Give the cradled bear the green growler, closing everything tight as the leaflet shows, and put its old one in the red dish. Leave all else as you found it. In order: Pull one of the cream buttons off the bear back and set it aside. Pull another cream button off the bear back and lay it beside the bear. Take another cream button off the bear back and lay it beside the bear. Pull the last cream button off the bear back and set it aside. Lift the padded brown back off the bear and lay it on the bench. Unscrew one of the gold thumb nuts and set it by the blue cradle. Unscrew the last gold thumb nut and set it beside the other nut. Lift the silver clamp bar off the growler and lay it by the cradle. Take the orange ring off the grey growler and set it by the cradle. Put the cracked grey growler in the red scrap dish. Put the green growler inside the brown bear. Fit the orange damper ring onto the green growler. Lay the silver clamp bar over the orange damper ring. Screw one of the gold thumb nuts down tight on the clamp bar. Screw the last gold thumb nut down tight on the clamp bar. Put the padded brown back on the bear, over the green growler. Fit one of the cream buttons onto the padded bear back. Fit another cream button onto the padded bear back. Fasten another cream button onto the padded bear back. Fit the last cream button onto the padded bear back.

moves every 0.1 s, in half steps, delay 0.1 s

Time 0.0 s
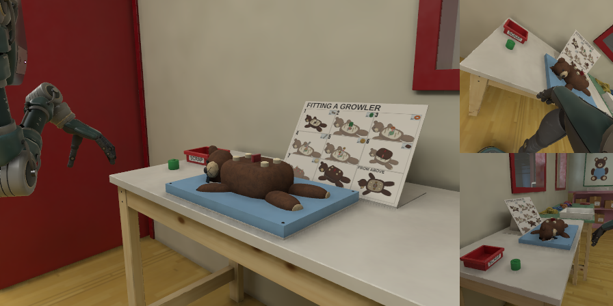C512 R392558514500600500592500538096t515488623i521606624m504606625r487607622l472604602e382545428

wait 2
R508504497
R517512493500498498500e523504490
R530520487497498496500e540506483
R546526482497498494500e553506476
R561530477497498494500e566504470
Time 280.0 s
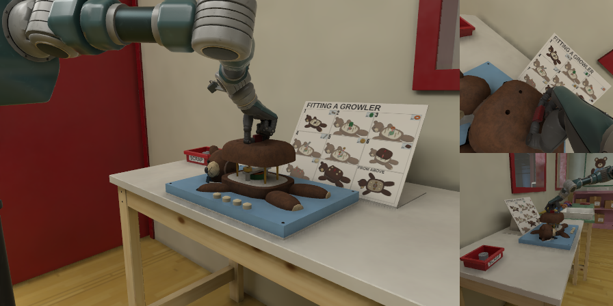C512 R519545501502600505573495568017t517526603i517570605m506545563r490543556l478542551e499479401

R508506509498500500500 B500500500
hold
hold
hold
hold
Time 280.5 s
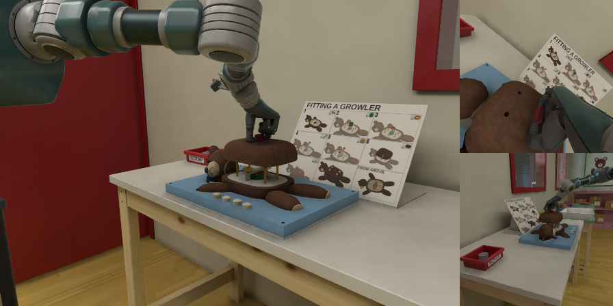C512 R521544503501600504573496568016t517525605i518568607m506545563r490543556l478542551e499479402

R495510495500500500500
R495508497
R495506497
R495504497
R495502497
hold
R495498497
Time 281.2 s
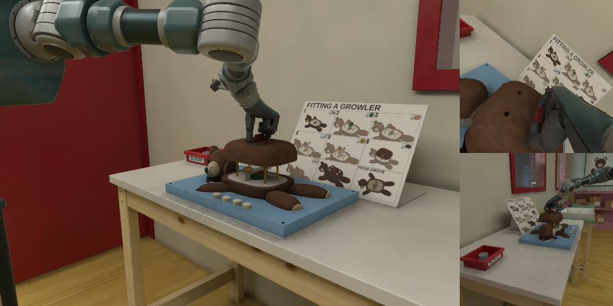C512 R521544503501600504573496568016t517525606i518568608m506545563r490543556l478542551e498479401

R495490495500502500500
R492486491500504500500
R488488488500506500500
R486494488
hold
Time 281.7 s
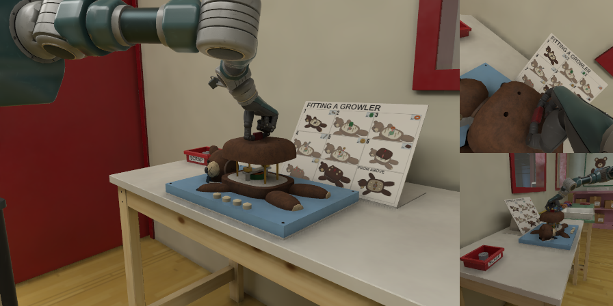C512 R519542501501600504575496566016t517525607i518568608m506545563r490543556l478542551e498478400

hold
hold
hold
R498502500500500502500
R498506502
R498510502500500502500
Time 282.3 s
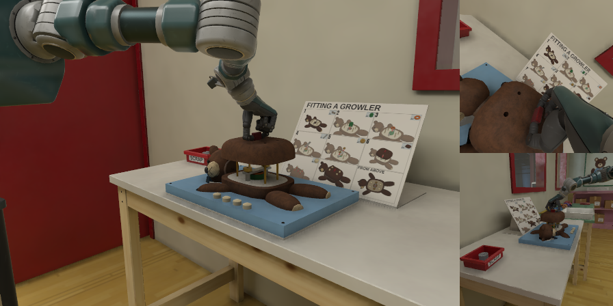C512 R519542500500600504575497566016t517525607i518568608m506545563r490543556l478542551e498478399

R498510500
R498508500
R496508499
hold
hold
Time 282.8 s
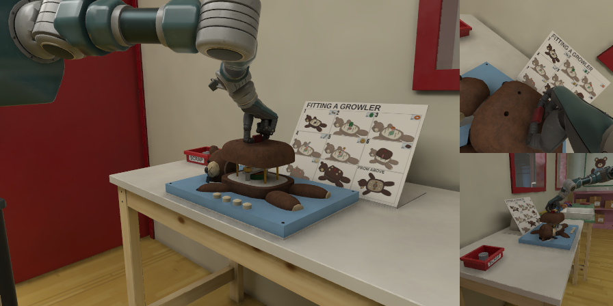C512 R519544501500600505575497566016t517525606i518568608m506545563r490543556l478542551e498478400

R498500500
hold
R498500500
R498512500
R498526500
R496534501
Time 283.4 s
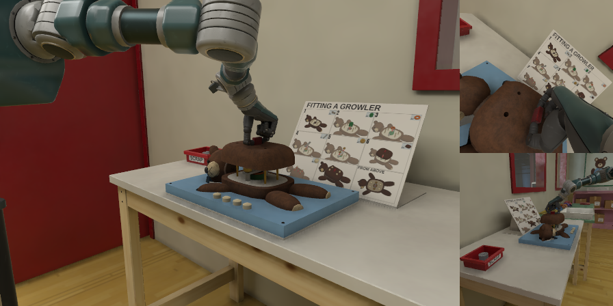C512 R519546501499600504575498566016t517525607i518568608m506545563r490543556l478542551e498479400

R498532500
R498532498
R498532498
R498528500
R498522500
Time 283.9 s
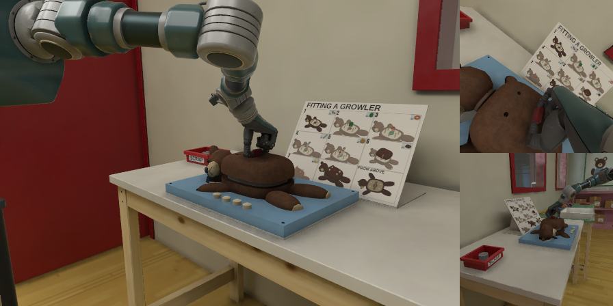C512 R519555501499600504575498566016t517525607i518567608m506545563r490543556l478542551e499481402

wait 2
R498500498
hold
Rt499504498i500496499
Rt500501500i500499500
R498498500t500499500i500501500
Rt500498500i500501500
R498498500t500497500i500502500
Rt500497500i500502500
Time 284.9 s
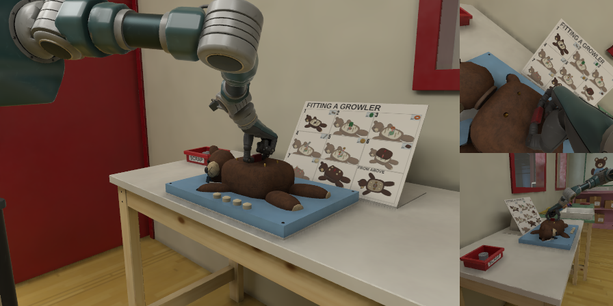C512 R519558501499600504575498566018t517523607i517568608m506545563r490543556l478542551e499482403

R498492498t499495500i499506500m500500502r500499501l500499501
R496478499t499495500i499507500m500499506r500497503l500500503
R494464499t499497500m500498507r500498506l500499503
R484458493498504500500m500499507l501498506
R472462481498512500500m500500505r500500503l501499503
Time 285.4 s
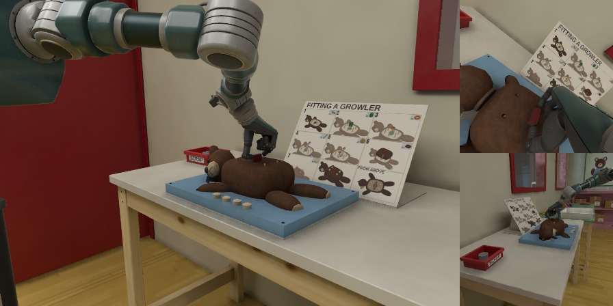C512 R519554501500600505575497566028t516517607i516576608m506544568r490540559l478542553e498481402

R447472463498524500500m500500504r500500502l500500503
R425484446496534501500r500500502l500500502
R414496438496540501500m500500501r500500502
R416508438496540499500r500500502
R428522448496538499500r500500502l500499501
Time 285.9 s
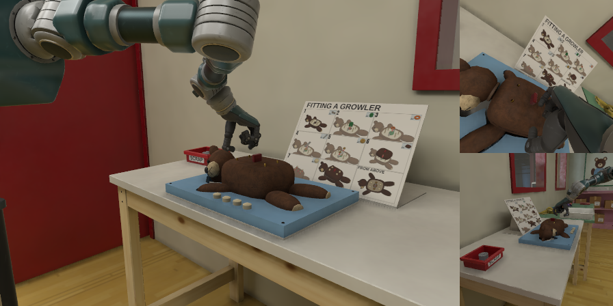C512 R505548490500600503588499547028t516517607i516577608m506543574r490540564l478540558e497478397

R442536460498534500500
R454558468498532500500e510526531
R462574470496528501500
R475574484498518500500l501500500
R486566492498508500500
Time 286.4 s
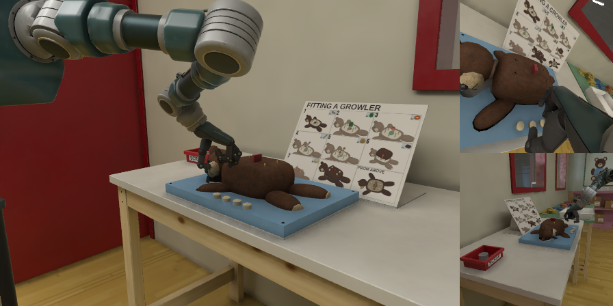C512 R491560480500600501598500518028t516517607i516577608m506543574r490540566l478539559e498484403

R493538497
hold
R498500498
hold
R498502500t500504500i500497500
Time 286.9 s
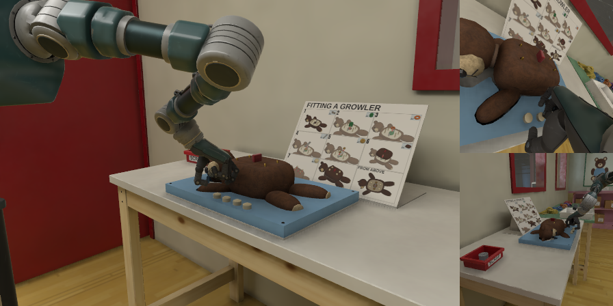C512 R489569478500600500599500515028t516517607i516577608m506543574r490540566l479539559e499489406

R498520502t500502499i500498499
R498538502t500504499i500496499m500500499r500500499l500500499
R498540502t501503500m500500501r500500501l500500501
R498530498t500501500m500501500r500501500l500499500
R496516499t500499500i500499500m500500501r500500501l500500501
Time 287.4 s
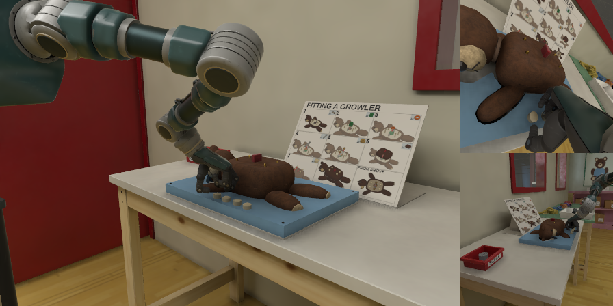C512 R490576479500600499599500515022t516521606i517573607m506543574r490540565l479539559e499492408

hold
Rt500501499i500497499m500500499r500500498l500501499
Rt500501500i500499500m500500499r500500499l500500499
Rt501502501i500499501m500501500r499500500l501500500
Rt501504501i500496501m500500501r500500501l500500501
Rt501505500
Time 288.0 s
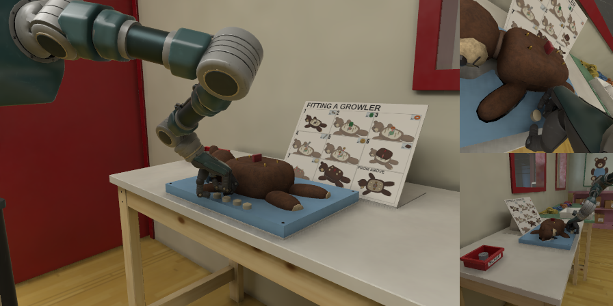C512 R489578479500600500599500515020t517522607i517571608m506544574r490540566l479539559e498493408

Ri501495500
Rt501503500i501495500
Rt500502500i500495500
Rt500502500i500495500
Rt500503500i501495500
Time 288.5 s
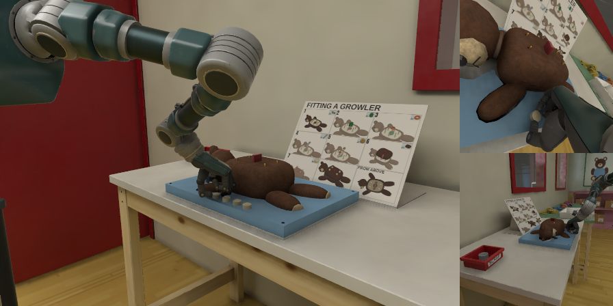C512 R489578479500600500599500515010t517528607i518563608m506544574r490540566l478539560e498493408

Rt500500499i500498499
Rt500503498i500497497m500500498r500500498l501500498
Rt501505497i501495496m500500497r500500497
Rm500500497l501500497
R498496500t500505499i501493498m500500497r500500497
R498482500m500500497r500500497l501500497
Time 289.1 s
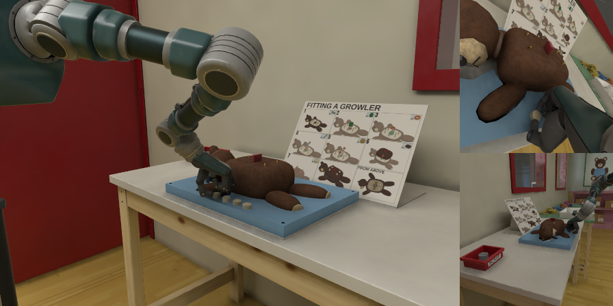C512 R489578479500600500599500515008t518530606i518562607m506544572r490540563l479539558e498493408

R498460500m500500497r500500497
R498434502
R501412508t500505497m500500497r500500497l500500498
R511408518
R520416531m500500497l500500498
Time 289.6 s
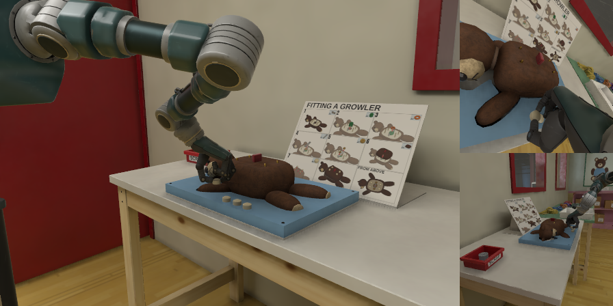C512 R490565480500600500599500515008t518530607i518562608m506544567r491540560l479539554e499488405

R528436544t500504498m500500497r499501498l500501498
R534456555e509494529
R545476569e512502545
R556488586500500498500t499504498i501492496m500501499r500502499l500501499e513512561
R564496594e510518569
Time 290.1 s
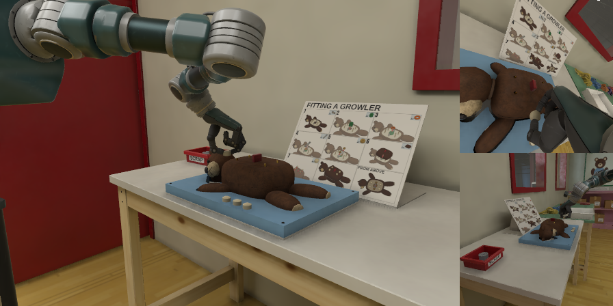C512 R498550492500600500599500515007t518530607i518562609m506544563r490541557l479540552e501485411

R564498596
R553500580
R537500558
R517498529
hold
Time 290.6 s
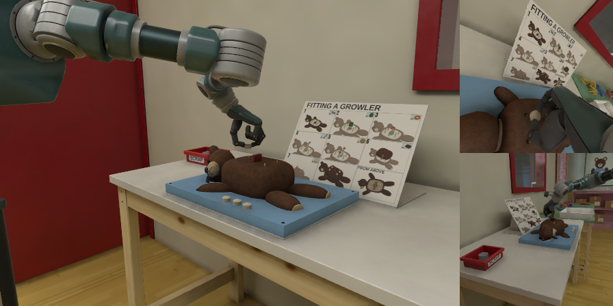C512 R513550514500600499599501515008t518530607i518562609m506545563r490542556l478541551e502489428

hold
hold
R497512496500500500500t500505497i502491495
R497524496498500502500t500510495i503486492m500500501l500500501
R495530497t501513493i504484490
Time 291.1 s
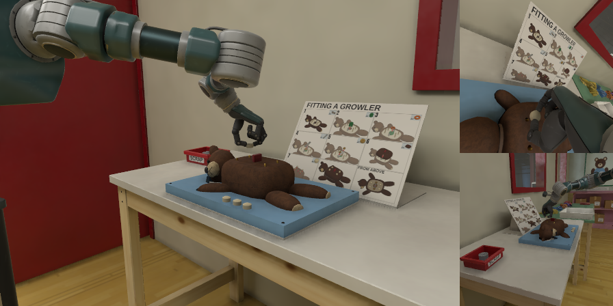C512 R514550515500600500599500515008t518530607i518562608m506545563r490542556l478541551e502490429

R496526499t501514493i503482490
R496520499t501515493m500500499r500501500
R496516499l500501499
R498512498
R498510500
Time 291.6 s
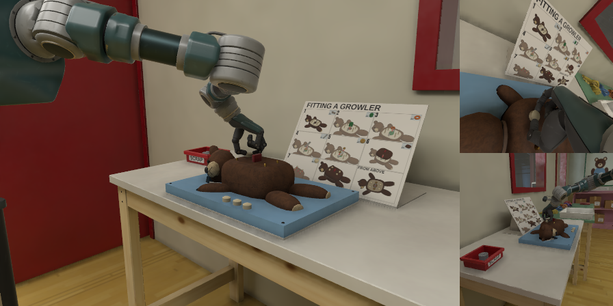C512 R514557515499600499599501515007t518531607i520561609m506545563r490543556l478542551e502492429

R498510500
R498512500
hold
hold
R498506500
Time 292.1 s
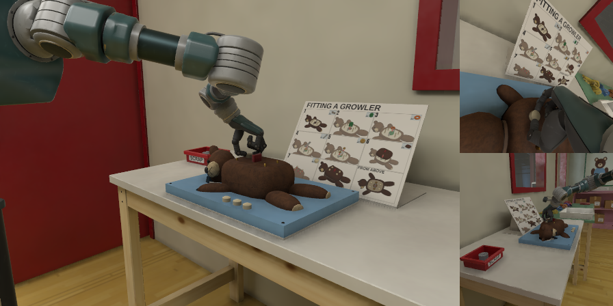C512 R514557515499600500599501515007t518531606i520561609m506545563r490543556l478542551e502493429

R498500500
R498496500
R498494500
hold
hold
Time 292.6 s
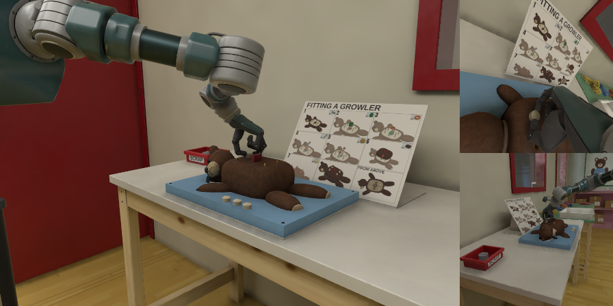C512 R514557515499600499599501515007t518531607i520561609m506545563r490543556l478542551e502493429

R498494500t501508497i500490495
Rt500500499i500499500
R498494500t500499500i500501500
R498494498t500498500i500502500
Rt500497500i500502499
R496492499i500503499
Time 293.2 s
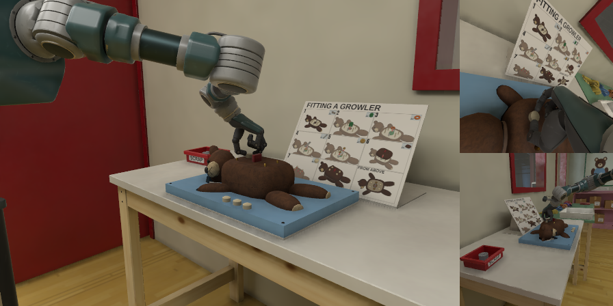C512 R514556515499600499599501515009t518529607i520563610m506545563r490543556l478542551e502492429

R496480499t499493500i499509499m500499505r500498503l501498502e503486504
R497466494i498508499m500499506r500499503l501497504
R495464474t499497499i497505499m500501507r500498506l500499504
R492470446m500500506l500499503
R488480413m500500505
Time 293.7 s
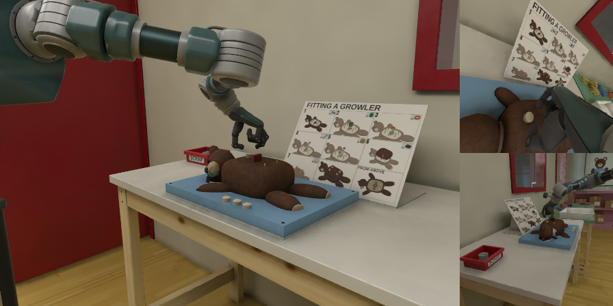C512 R513551513499600499599501515021t517522607i518571608m506544569r490541560l478540554e502489427

R486490389r500500502l500500502
R486496377m500500502r500500502l501500502
R486498378r500500502
R485502383500502500500r500500502l500500502
R486508389l500500502
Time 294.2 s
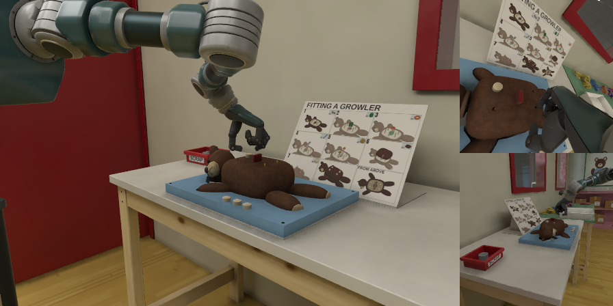C512 R511548485500600499599501515020t517523606i517571608m506544574r490541564l479539557e498479400

R487520405500500500500
R490534423
R493558440
R494578452500500500500
R495580472
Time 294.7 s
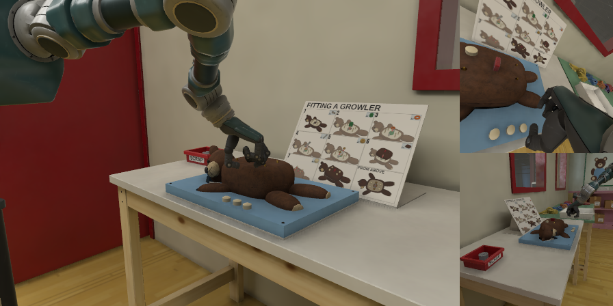C512 R509556461500600499599500515020t517523606i517571608m506544574r490541566l478539559e490469384

R496568489
R498540498
hold
hold
hold
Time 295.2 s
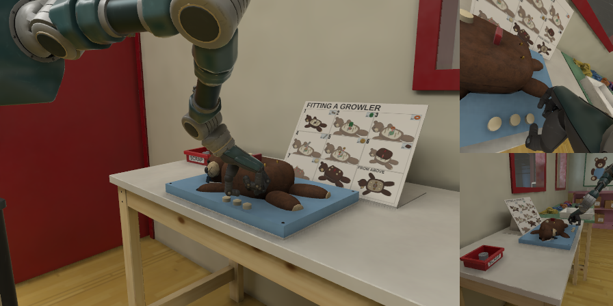C512 R509570458500600499599500515020t517523606i517571608m506544574r490541566l479539559e492472387

hold
hold
R500498500
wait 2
R498498500
hold
R498502500
R498518498
R498534498502500500500
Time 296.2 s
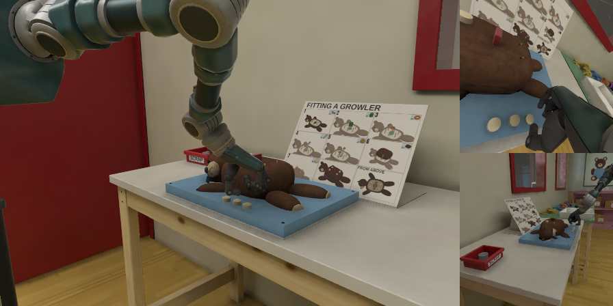C512 R509570458500600499599500515020t517523606i517571608m506544574r490541566l479539559e492472387

R498536498
R498528498
R498516498
hold
hold
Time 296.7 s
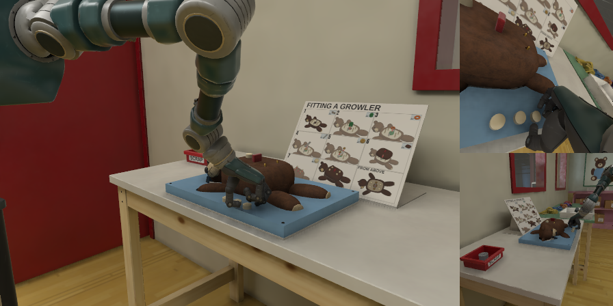C512 R509578458500600500599500515020t517523606i517571608m506544574r490541566l479539559e493476390

R496498501
Rt500503500i500497500
Rt500505500i500495500
Ri501495500
Ri501495500
Ri501495500
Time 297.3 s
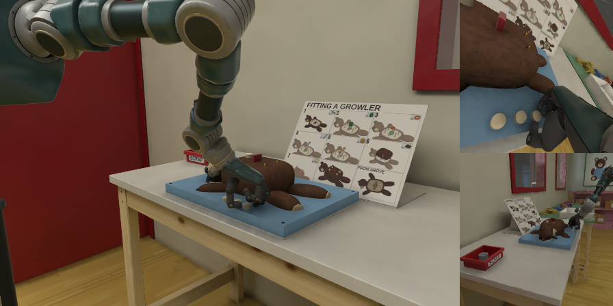C512 R509578458500600500599500515014t517527606i517567608m506544574r490541566l479539559e493476390

Rt500501500i500495500
Rt501502500i500495500
Rt501501500i500499500
Rt500501499i500498498m500500499
Rt500504498i501496497m500500497r500500497l500500498
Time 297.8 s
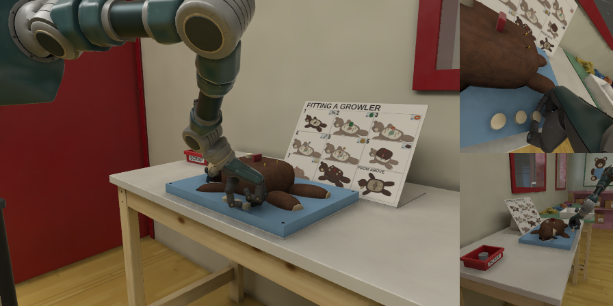C512 R509578458500600500599500515010t517528607i518562608m506544574r490541566l479539559e493476390

R498496500t500505498i501494497l501500497
R498482500m500500497r500500497
R498462500t500505498i501493497m500500497r500500497l501501498
R500434502m500500497l500500498
R503412506m500500497r500500497l500500498
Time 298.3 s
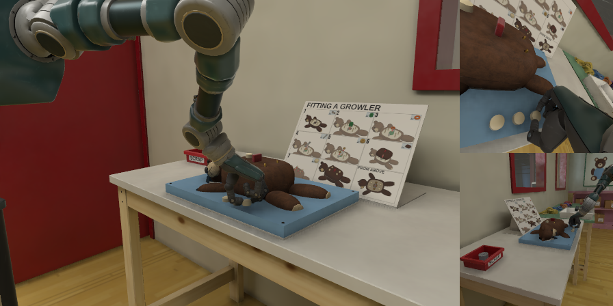C512 R509574458500600500599500515008t518530606i518562608m507544570r490541562l479540556e493474389

R509408517m500500497r500500497l500500498e480472467
R516416532e487492482
R524436544m500500497r500501497l500501498
R532456553498500500500
R546474573
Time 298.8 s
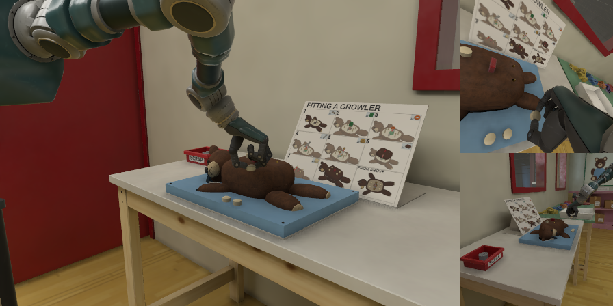C512 R513553464500600501599500515007t518531606i518562608m507544566r490541558l479540553e489469383

R555486590t499504498m500501498r499501499l500501499
R560496599
R558500597
R547500581
R535498557
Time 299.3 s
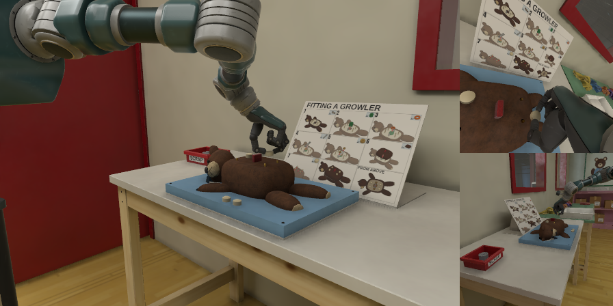C512 R527549486499600500599501514008t518531606i518562608m507545563r490542556l478542551e498479401

R517498529
hold
hold
hold
hold
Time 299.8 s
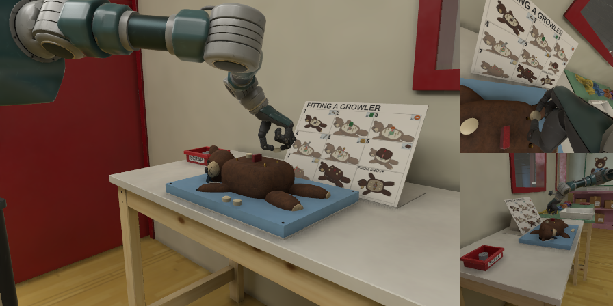C512 R532549494500600500599500514008t518531606i518562608m507545563r490542556l478542551e500483408

hold
hold
R496500499
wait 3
R500508500499500504500t499508496i502488494m500500501r500501500
R502518500498500511500t500513494i504484491
